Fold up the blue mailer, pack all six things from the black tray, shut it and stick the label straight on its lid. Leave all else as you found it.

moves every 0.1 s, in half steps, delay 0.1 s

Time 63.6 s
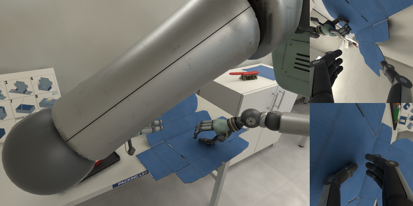C527 R555635421426562527441422520018t500482643i523518646m500518646r477518646e659572347 L497606406564531570425545548094t500557645i523445647m500445647r477445647e472537295

R508510494
R510484496
R508472500497494494500t500474504
R504478510497480483500t500482502
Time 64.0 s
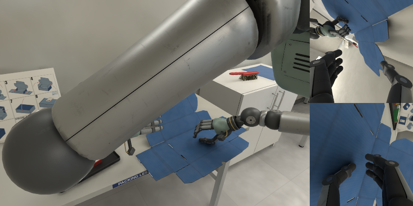C527 R555633421427563526440422521027t500474646i523518646m500518646r477518646e659572346 L497606406564531570425545549095t500557645i523445647m500445647r477445647e472538295

R502490518497468472500t500491501
R502498524497462466500t500499501e471526595
R500500525498462465500t500506500 L503518506493492499500
R500502525498462465500t500510500 L507558516480478494500
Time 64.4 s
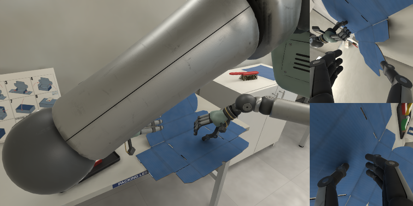C527 R555630425438578508422437505041t500460648i523518646m500518646r477518646e654577366 L497607407564531571425545548095t500557645i523445647m500445647r477445647e473538295

R500504523498460465500t500516498 L510588524469468492500
R500504520497462466500t500516497 L510594527466466492500
R502510518497470472500 L520576528472470492500
R503522514500482483500t500508498 L543540534482480493500
